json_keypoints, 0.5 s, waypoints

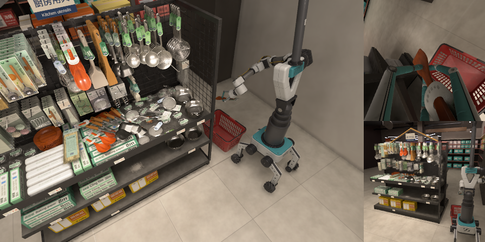R 561 66 556, 66 0 -75, -75 1 -66, 3, tips 0 -11 198, 5 5 197, -4 5 197. Base. Camera -516 1330 1910, 58 -40 -71, -61 -79 -5
{"arm": {"points": [482.3, 65.9, 646.2, 569.9, 65.6, 563.3, 552.2, 65.7, 548.0], "thumb": [0.0, -11.1, 198.1], "index": [4.8, 4.6, 197.3], "middle": [-4.3, 4.8, 197.4]}, "base": [0.0, 0.0, 0.000]}

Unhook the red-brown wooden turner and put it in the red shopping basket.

{"arm": {"points": [482.9, 65.7, 526.2, 569.9, 64.9, 443.0, 554.9, 65.0, 429.7], "thumb": [0.0, -0.8, 194.8], "index": [-5.2, -3.1, 192.7], "middle": [5.8, -2.9, 192.8]}}
